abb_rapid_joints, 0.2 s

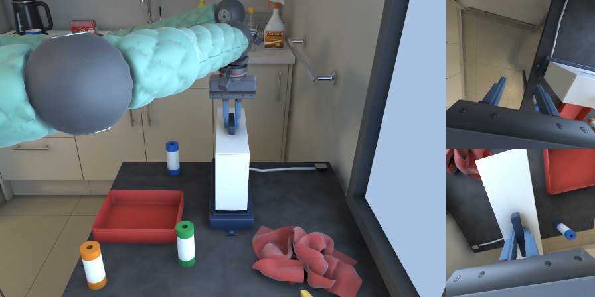R joints 101 5 -101 73 -77 83 -18, 848 194 1008, -1 0 -100, -100 10 1, 16. L joints 72 51 -56 86 77 -108 24, 869 446 1023, 0 0 -100, -9 -100 0, 59. Torso joints 633. Camera 743 -679 1416, 8 87 -48, 100 -9 0
T_ROB_R: MoveAbsJ [100.8,5.1,-101.4,73.5,-76.8,82.6,-17.7], vmax, fine, tool0;
T_ROB_R: g_MoveTo 15.7;
T_ROB_L: MoveAbsJ [72.2,51.1,-56.0,86.1,76.5,-108.1,24.0], vmax, fine, tool0;
T_ROB_L: g_MoveTo 59.0;
Set_torso [633.1];

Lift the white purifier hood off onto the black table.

T_ROB_R: MoveAbsJ [103.4,5.0,-100.6,73.1,-74.7,84.5,-18.1], vmax, fine, tool0;
T_ROB_R: g_MoveTo 0.2;
T_ROB_L: MoveAbsJ [72.2,51.1,-56.0,86.2,76.5,-108.0,24.0], vmax, fine, tool0;
Set_torso [634.0];
